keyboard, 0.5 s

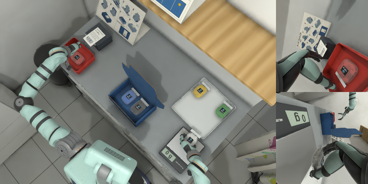R 221 1434 207, 39 80 46, -72 -5 69, 59, tips 13 4 105, 18 75 106, 3 75 106. L -409 1389 716, -25 93 28, -70 3 -72, 76, tips 13 5 104, 18 -83 105, 3 -84 105. Base. Camera 1511, -3 95 32, 100 3 0

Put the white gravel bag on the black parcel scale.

R> a5 f27 s8 x15
